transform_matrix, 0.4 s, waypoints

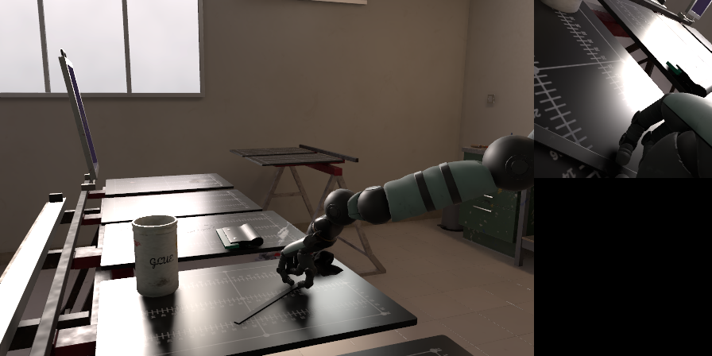R 512 -477 879, 0 0 -100, 41 -91 0, 2, tips 15 33 108, 22 56 110, 5 44 71, -11 40 63, -27 38 56. Base. Camera 892 413 1309, -32 -93 -18, -94 33 0
matrix: 0.910 0.414 -0.001 0.512 0.414 -0.910 0.001 -0.477 -0.001 -0.001 -1.000 0.879; gripper: 0.002; thumb: 0.015 0.033 0.108; index: 0.022 0.056 0.110; middle: 0.005 0.044 0.071; ring: -0.011 0.040 0.063; little: -0.027 0.038 0.056
base: 0.000 0.000 0.000

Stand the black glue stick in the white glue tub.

matrix: 0.910 0.414 -0.001 0.512 0.414 -0.910 0.001 -0.477 -0.001 -0.001 -1.000 0.887; gripper: 0.000; thumb: 0.016 0.039 0.106; index: 0.022 0.049 0.106; middle: 0.005 0.044 0.069; ring: -0.011 0.041 0.062; little: -0.027 0.039 0.055
